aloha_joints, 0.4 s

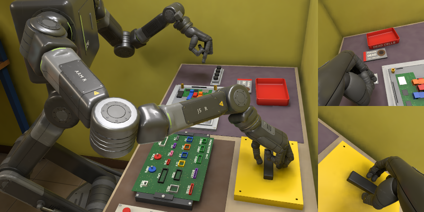R joints 63 50 -72 86 40 -60 60, 587 -327 24, 0 0 -100, 96 -26 0, 34, tips 15 22 124, 24 71 125, 6 71 125, -10 40 66, -22 39 60. L joints 19 33 -10 120 44 -80 36, 461 192 101, 0 -41 -91, -100 2 0, 0, tips 21 -44 80, 18 -47 124, 6 -44 74, -10 -40 66, -22 -39 59. Torso joints 270. Base. Camera 362 -992 636, -7 85 -53, 99 2 -10
[0.340, 0.582, -0.174, 2.089, 0.763, -1.401, 0.629, 0.00, 0.021, -0.044, 0.080, 0.018, -0.047, 0.124, 0.006, -0.044, 0.074, -0.010, -0.040, 0.066, -0.022, -0.039, 0.059, 1.091, 0.880, -1.258, 1.497, 0.694, -1.044, 1.041, 0.36, 0.015, 0.022, 0.124, 0.024, 0.071, 0.125, 0.006, 0.071, 0.125, -0.010, 0.040, 0.066, -0.022, 0.039, 0.060, 0.270, 0.000, 0.000, 0.000]

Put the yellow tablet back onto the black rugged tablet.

[0.336, 0.583, -0.173, 2.087, 0.762, -1.396, 0.626, 0.00, 0.021, -0.045, 0.080, 0.018, -0.047, 0.125, 0.006, -0.044, 0.074, -0.010, -0.040, 0.067, -0.022, -0.039, 0.059, 1.089, 0.888, -1.257, 1.509, 0.694, -1.047, 1.044, 0.36, 0.015, 0.022, 0.124, 0.023, 0.071, 0.126, 0.006, 0.071, 0.125, -0.010, 0.041, 0.066, -0.021, 0.039, 0.060, 0.270, 0.000, 0.000, 0.000]
